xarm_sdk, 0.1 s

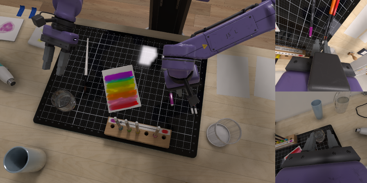R 579 -291 933, 84 -12 -53, -14 -99 0, 39. L 529 128 858, 1 25 -97, -34 91 23, 16. Base. Camera 791 46 1499, -33 -10 -94, -24 97 -2
right.set_servo_cartesian([579.0, -290.7, 933.1, -179.8, -58.0, -8.5])
right.set_gripper_position(357)
left.set_servo_cartesian([529.4, 128.2, 857.8, 166.5, 5.2, -160.6])
left.set_gripper_position(141)
base.move(0.0, 0.0, 0.0)

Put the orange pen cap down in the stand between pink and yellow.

right.set_servo_cartesian([578.9, -290.8, 933.0, -179.8, -58.0, -8.5])
left.set_servo_cartesian([512.6, 144.5, 843.3, 163.6, -5.3, -158.1])
